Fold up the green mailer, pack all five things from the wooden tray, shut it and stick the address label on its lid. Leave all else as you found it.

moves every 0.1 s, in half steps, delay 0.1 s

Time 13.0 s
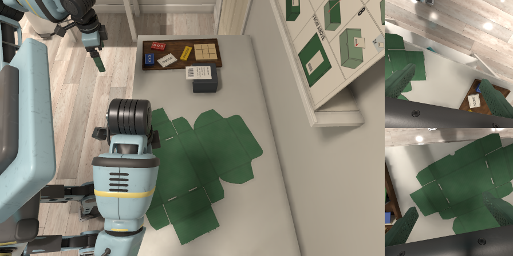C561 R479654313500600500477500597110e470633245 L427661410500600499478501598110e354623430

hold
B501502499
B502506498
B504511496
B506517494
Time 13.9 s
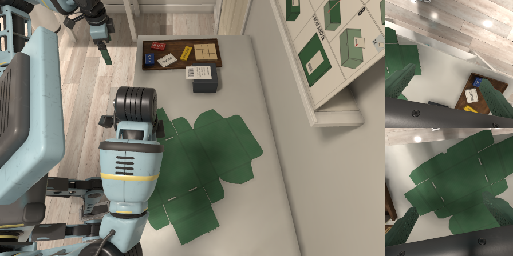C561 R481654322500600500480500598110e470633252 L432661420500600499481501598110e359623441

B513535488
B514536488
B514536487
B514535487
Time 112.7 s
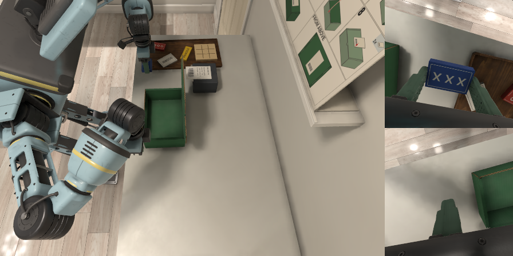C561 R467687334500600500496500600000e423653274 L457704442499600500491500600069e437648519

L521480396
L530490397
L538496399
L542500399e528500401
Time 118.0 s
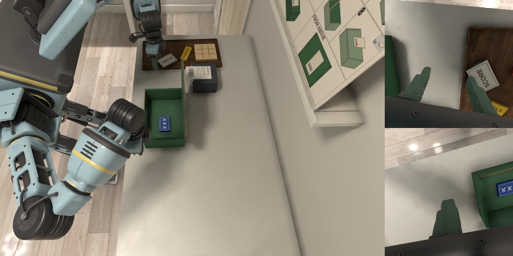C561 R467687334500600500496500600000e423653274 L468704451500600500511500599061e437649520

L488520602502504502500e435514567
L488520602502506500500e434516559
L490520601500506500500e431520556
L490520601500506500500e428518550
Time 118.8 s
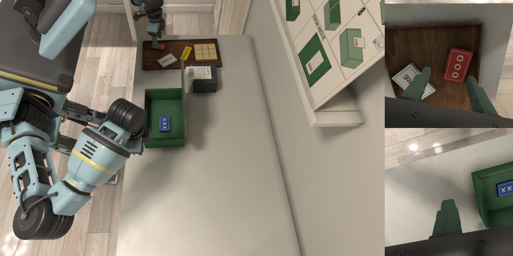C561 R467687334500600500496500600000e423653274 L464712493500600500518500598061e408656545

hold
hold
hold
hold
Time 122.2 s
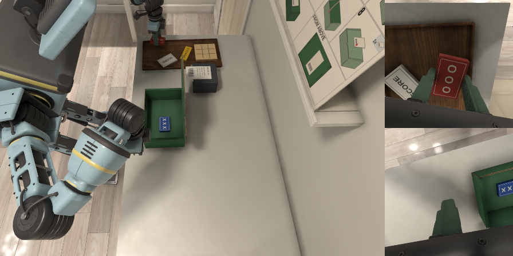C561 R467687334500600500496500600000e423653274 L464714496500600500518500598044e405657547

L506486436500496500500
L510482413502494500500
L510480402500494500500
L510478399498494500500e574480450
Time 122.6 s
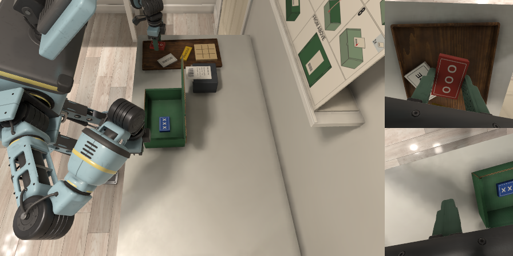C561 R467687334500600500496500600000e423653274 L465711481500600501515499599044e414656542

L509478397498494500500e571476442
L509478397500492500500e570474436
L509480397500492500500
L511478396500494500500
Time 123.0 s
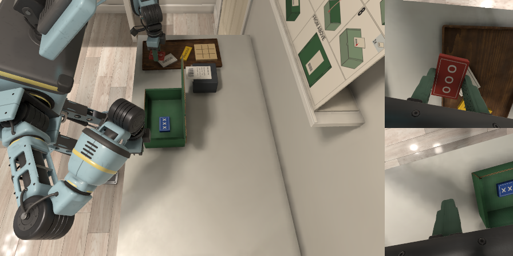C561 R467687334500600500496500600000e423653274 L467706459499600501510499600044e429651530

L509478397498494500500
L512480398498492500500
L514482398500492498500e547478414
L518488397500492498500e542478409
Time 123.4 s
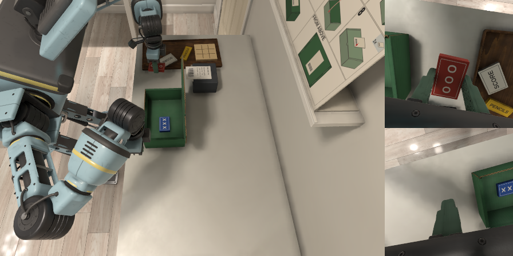C561 R467687334500600500496500600000e423653274 L469702437499600500504500600044e442648513

L522494398498492500500
L528498399498490500500
L530500399500490498500
L528508401500490498500
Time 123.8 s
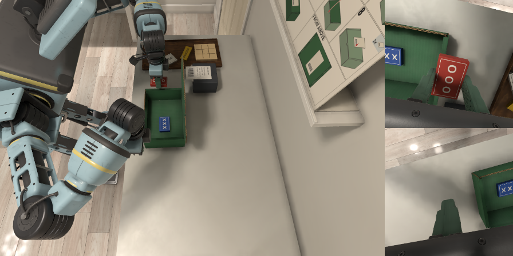C561 R467687334500600500496500600000e423653274 L474700415499600500497500600044e450645492

L528522407500490498500
L521554439500492498500
L511584472
L505588495e506540491
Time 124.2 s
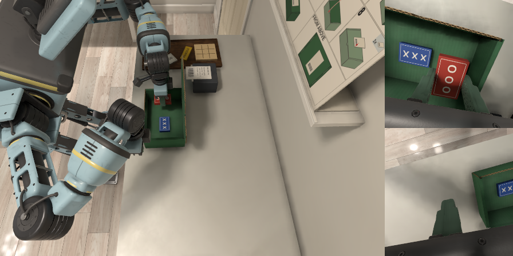C561 R467687334500600500496500600000e423653274 L478709398500600501491499600044e454649472

L500572500
L500552500
L500538502500500500510
L500520502500500500509
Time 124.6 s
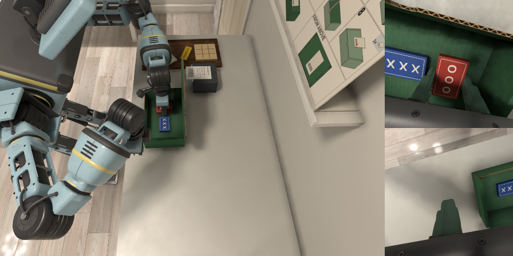C561 R467687334500600500496500600000e423653274 L478723398500600500491500600044e455657471

hold
hold
L500494500
L500466500
L500434500
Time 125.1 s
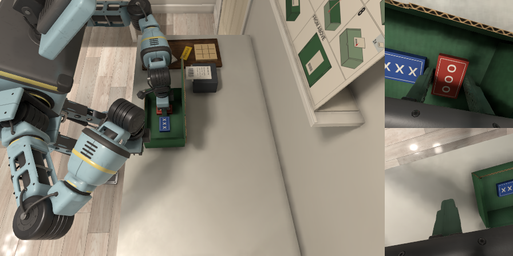C561 R467687334500600500496500600000e423653274 L478724398500600500491500600053e455658471

L498408500
L497400507500498500525
L495424540500488502500
L490458577498478502500
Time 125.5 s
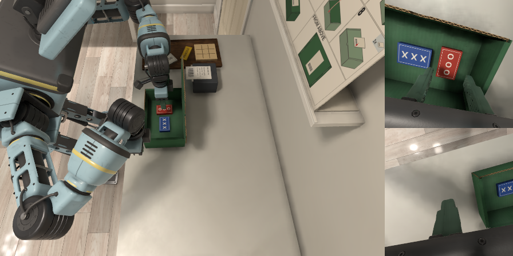C561 R467687334500600500496500600000e423652274 L478707399500600500491500600057e454649472

L488484600498470500500e482484599
L487492608500468500500e474484602
L488500610500470502500
L490506610500472502500
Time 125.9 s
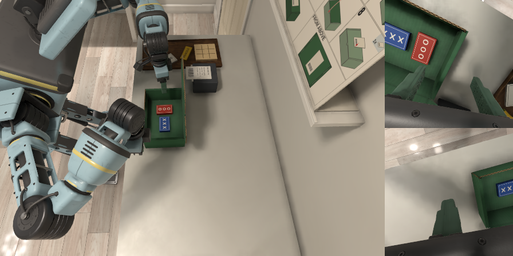C561 R467687334500600500496500600000e423652274 L476701418500600499471501596078e450644492

L496518611500474502500
L500524610502478500500
L504530607502480500500e454514580
L506530607500480500500e451516574
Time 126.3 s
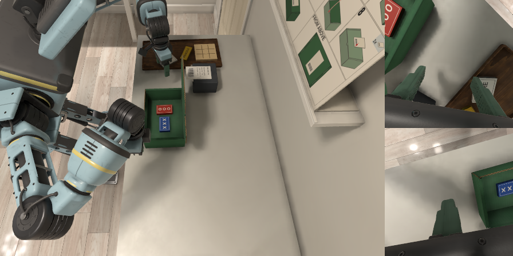C561 R467687334500600500496500600000e423652274 L475704442500600499453500588078e442647512

L506530607500482502500e450518568
L503530603500482502500
L504526589500484500500
L503520569502488500500
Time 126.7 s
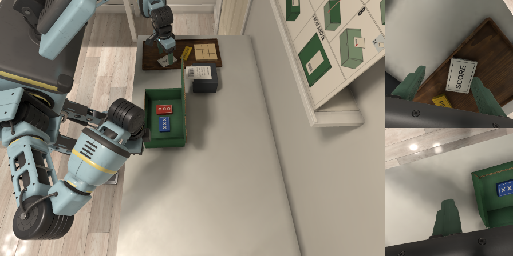C561 R467687334500600500496500600000e423652274 L477710465499600499441500581078e431651528

L503510538502492500500
L500504512
L500500500
hold
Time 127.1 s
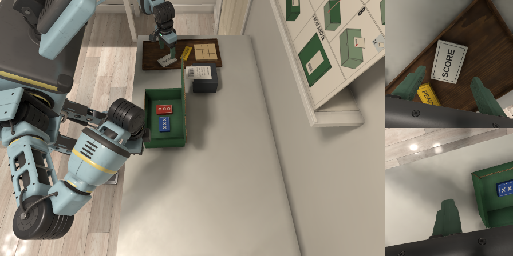C561 R467687334500600500496500600000e423653274 L477713474500600500436500577078e426653533

L500502500500502500497
L497518496
L493536493
L493546493500502500500
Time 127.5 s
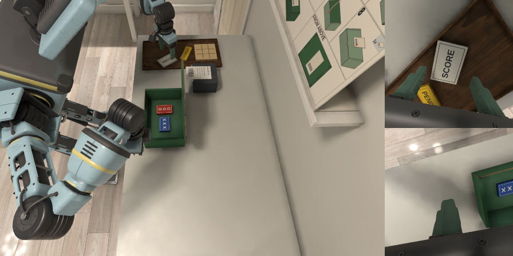C561 R467687334500600500496500600000e423653274 L477714474500600500437500577075e426654533

L495548497
L500536498e502508500
L500520500
L500506500
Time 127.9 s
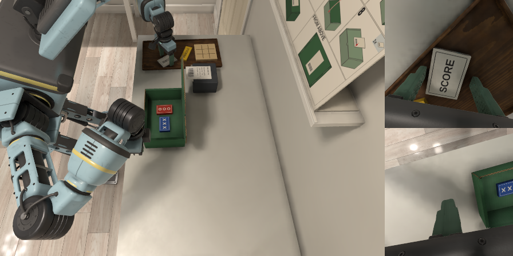C561 R467687334500600500496500600000e423653274 L476724473499600500437500578075e427658532

hold
hold
L500500500500500500475
hold
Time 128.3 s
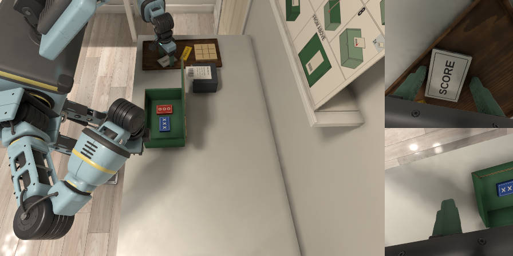C561 R467687334500600500496500600000e423653274 L476725473500600500437500578075e427658532

hold
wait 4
L500500500500500500490
L500498500
L502482500
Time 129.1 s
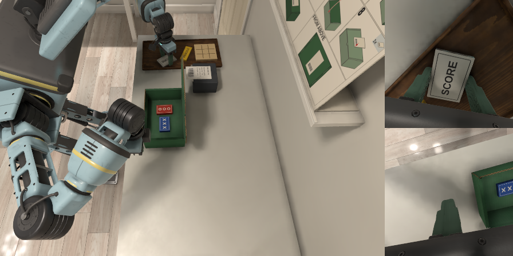C561 R467687334500600500496500600000e423653274 L476725473500600500437500578057e427658532

L502464498
L502452498
L502450498
L502466498
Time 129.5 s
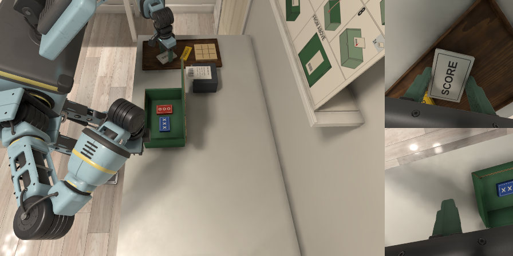C561 R467687334500600500496500600000e423653274 L476717473500600500437500578057e427655532

hold
hold
L500500500
L499498494
L498490470500506500500
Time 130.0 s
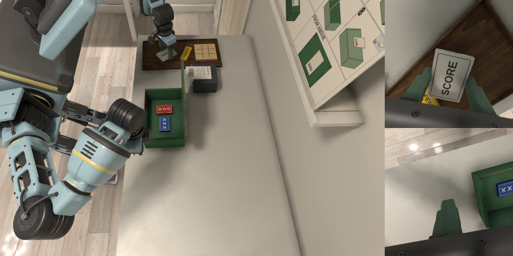C561 R467687334500600500496500600000e423653274 L477714472500600500437500578057e427653532

L499480439500514500500
L498472415500520500500e544478451
L498468403500522500500e551472436
L497466397500522500500
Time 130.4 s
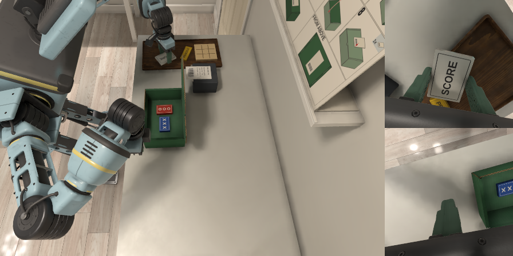C561 R467687334500600500496500600000e423652274 L476710461500600500445500583057e433651526

L495466397500524500500
L497466397500524500500
L501474396500522500500
L505484393498520500500e538484410
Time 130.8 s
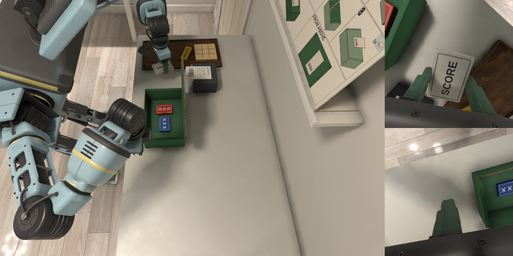C561 R467687334500600500496500600000e423653274 L475703439500600500460500592057e443646510

L509492393498518500500
L511496394500516498500
L513500392500516498500
L514500392500516500500
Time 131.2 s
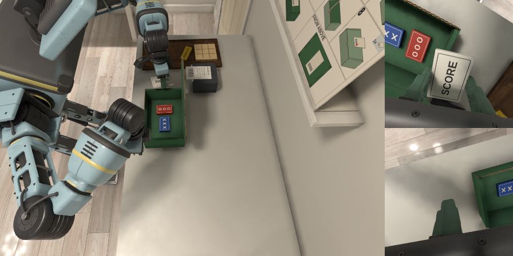C561 R467687334500600500496500600000e423653274 L476700416499600500473500596057e451644489

L513500394500516500500
L513502394498518498500
L514510398498518498500
L512540421500512498500
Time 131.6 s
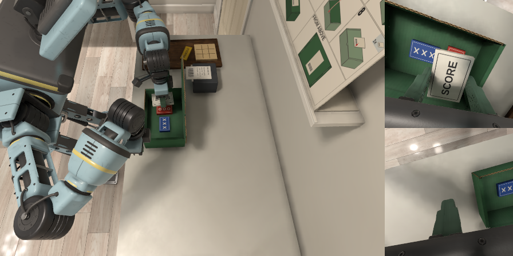C561 R467687334500600500496500600000e423653274 L478701392499600500486500599057e453646465

L508570446
L505578475e499534474
L503570493
L502554502
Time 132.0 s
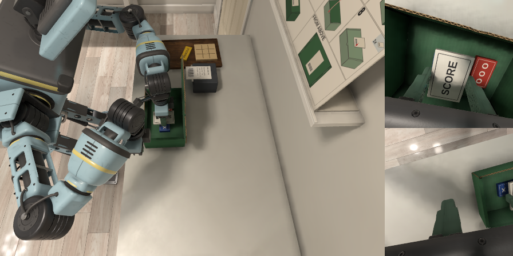C561 R467687334500600500496500600000e423653274 L480713379499600500491500600057e452653451

L500540502500502500510
L500520502500502500509
L500506500500500500500
L500500500
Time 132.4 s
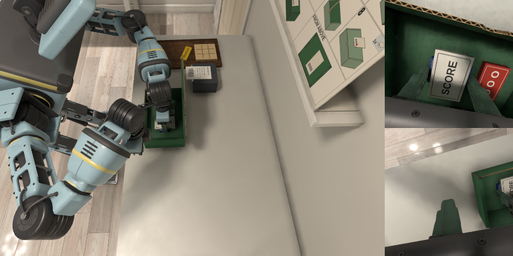C561 R467687334500600500496500600000e423652274 L480721379500600500492500600066e452658451

hold
hold
L500466500
L498430502
L497408517
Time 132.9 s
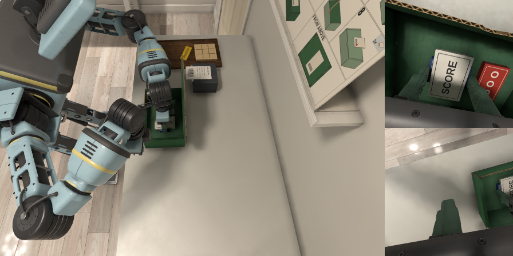C561 R467687334500600500496500600000e423652274 L480719379500600500491500600066e452656451

L496412533500498500491
L495440550500484500500
L491474563500470502500
L491494581500462502500
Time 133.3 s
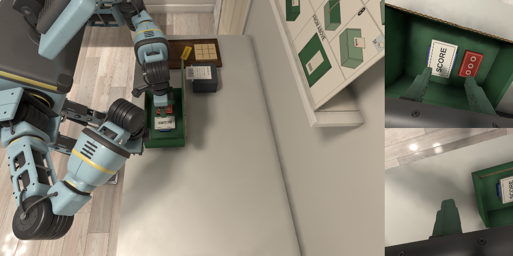C561 R467687334500600500496500600000e423652274 L479702386500600500487500599057e452647459

L489498596500462500500
L487498604500462500500
L487498606500460502500e482484603
L487500606500460502500
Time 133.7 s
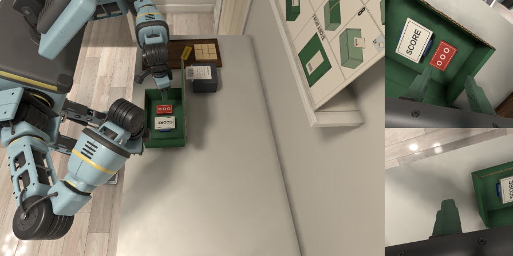C561 R467687334500600500496500600000e423652274 L477701405500600500460500591057e452645479

L489498606500462502500
L489500606500466500500
L492504609500468500500
L494506609500472502500
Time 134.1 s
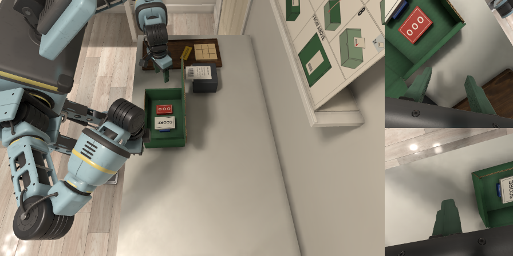C561 R467687334500600500496500600000e423653274 L475700428500600500435500576057e446643501

L496506611500476502500e451506584
L496508613500478500500e444504582
L496508613500478500500
L498510612500474502500
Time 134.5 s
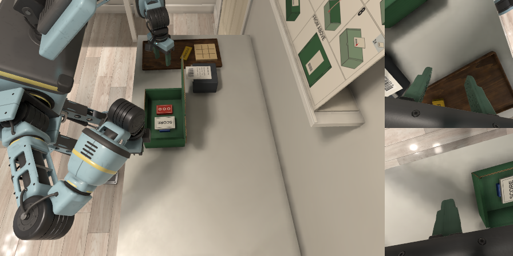C561 R467687334500600500496500600000e423653274 L474702452500600499422501563057e436645520

L504512611502472502500
L528518598502474500500
L558524583500476500500e488510512
L582532558500480500500
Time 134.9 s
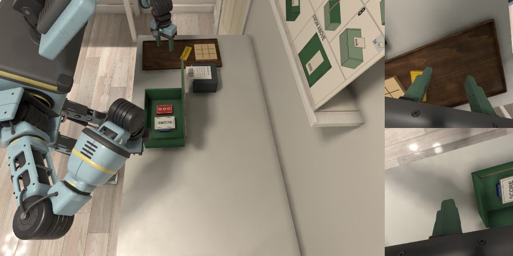C561 R467687334500600500496500600000e423653274 L477704475500600499411500546057e425649533

L594532537502482500500
L586530523502484500500
L568522516500486500500
L540512507
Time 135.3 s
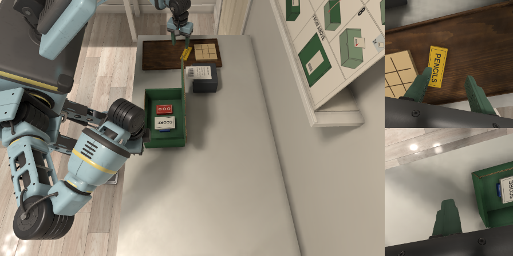C561 R467687334500600500496500600000e423653274 L495711485499600499406499533057e431652528

L514504499502498498500
hold
hold
L500518498
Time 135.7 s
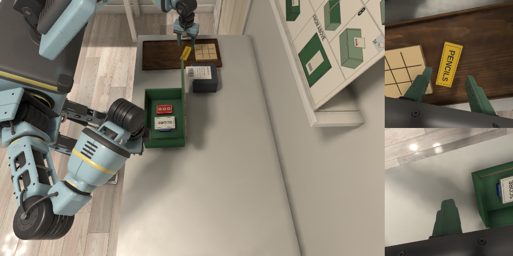C561 R467687334500600500496500600000e423653274 L500713486500600500404500530057e433653525

L500536498
L500548498
L500548498
L500536500
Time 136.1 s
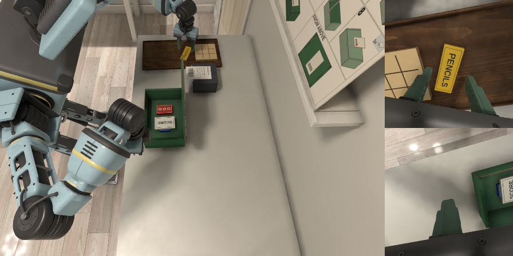C561 R467687334500600500496500600000e423653274 L500719485500600500404500530057e434656525

L500520500
hold
hold
L500500500500500500470
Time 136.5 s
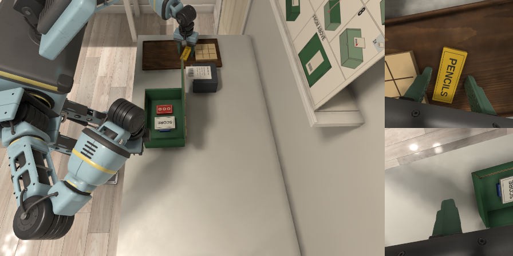C561 R467687334500600500496500600000e423653274 L500725485500600500404500530057e434658525

hold
hold
L500502500
hold
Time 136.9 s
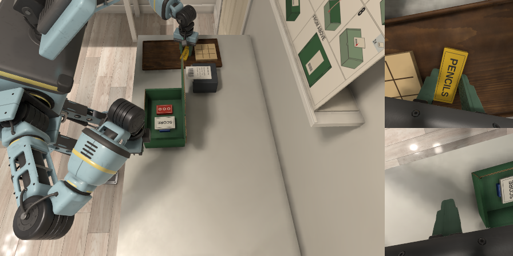C561 R467687334500600500496500600000e423653274 L500724485500600500404500530034e434658525

hold
L500500500500500500490
hold
L500498500
L500484500
L500466500
L500450500e496472501
L500448500
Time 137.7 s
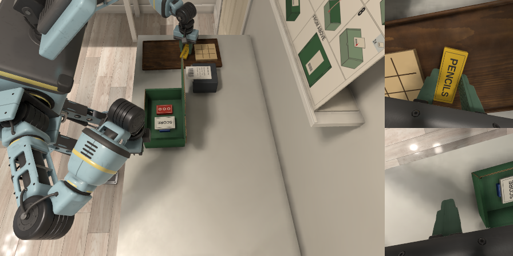C561 R467687334500600500496500600000e423653274 L500720485500600500404500530034e434657525

L500466500
hold
L500498500
hold
L495498497500502500500
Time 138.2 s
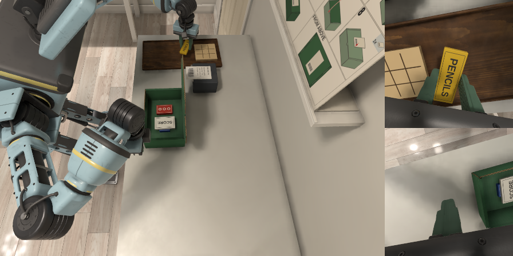C561 R467687334500600500496500600000e423653274 L500714485500600500404500530034e433653525

L470490491500508500500
L442478484500516500500
L419470478500520500500
L409468470498524500500
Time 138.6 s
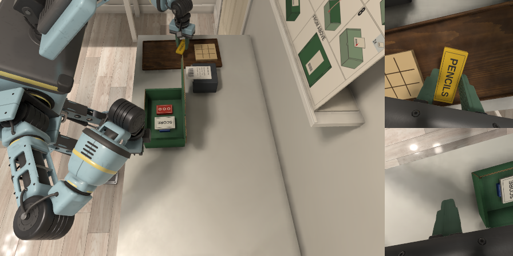C561 R467687334500600500496500600000e423653274 L494711484500600500407500535034e430652529

L416468451498526502500e477482517
L434472431500528502500e499478496
L463480411500530502500e531480468
L485486397500532502500e553484445
